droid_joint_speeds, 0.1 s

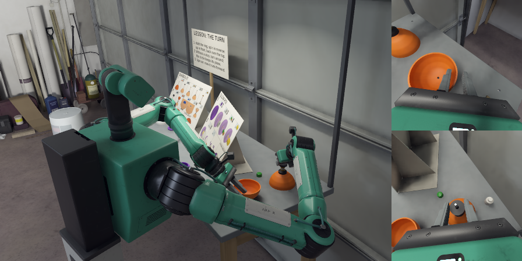R joints 54 45 -46 98 -99 66 -20, 677 -186 107, 36 60 -71, 86 -51 0, 34. L joints 88 14 -106 120 -142 48 56, 445 -154 56, 32 -65 -69, -93 -34 -11, 26. Torso joints 600. Base. Camera -428 -896 871, 60 68 -42, 73 -68 -7

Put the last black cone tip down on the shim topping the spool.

[0.00, 0.00, 0.00, -0.01, 0.01, 0.00, -0.01, 0.54, 0.00, -0.01, 0.00, -0.01, 0.01, 0.00, 0.00, 1.00, 0.000, 0.000, 0.000, 0.00]
